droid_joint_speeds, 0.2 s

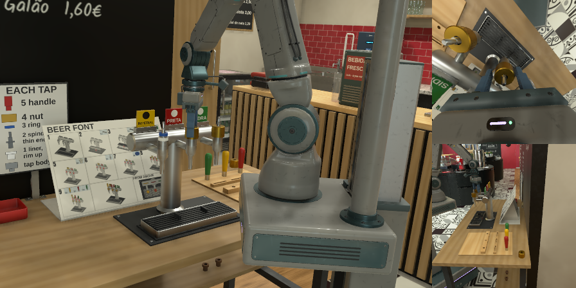R joints 13 12 -36 127 10 43 128, 318 -261 291, 0 0 -100, 6 100 0, 52. Torso joints 568. Base. Camera 227 1037 581, 1 -97 -24, -100 -3 6

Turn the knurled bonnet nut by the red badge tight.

[0.34, -0.03, 0.36, -0.01, -0.09, 0.02, -2.15, 0.53, 0.000, 0.000, 0.000, 0.00]
